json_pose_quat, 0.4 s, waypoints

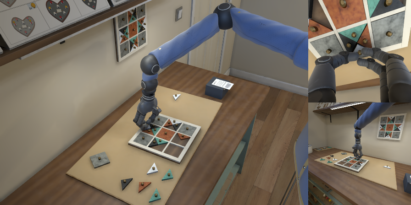R 823 -309 44, 10 -2 -100, 51 86 3, 0, tips 0 -14 159, 15 13 161, -15 4 157. Base. Camera 444 764 1004, 24 -77 -58, -96 -29 -1
{"arm": {"position": [0.823, -0.309, 0.044], "rotation": [0.049, 0.266, 0.963, 0.001], "gripper": 0.000, "thumb": [0.000, -0.014, 0.159], "index": [0.015, 0.013, 0.161], "middle": [-0.015, 0.004, 0.157]}, "base": [0.000, 0.000, 0.000]}

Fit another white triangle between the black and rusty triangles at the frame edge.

{"arm": {"position": [0.823, -0.311, 0.041], "rotation": [0.041, 0.267, 0.963, 0.013], "thumb": [0.000, -0.006, 0.154], "index": [0.015, 0.001, 0.155]}}
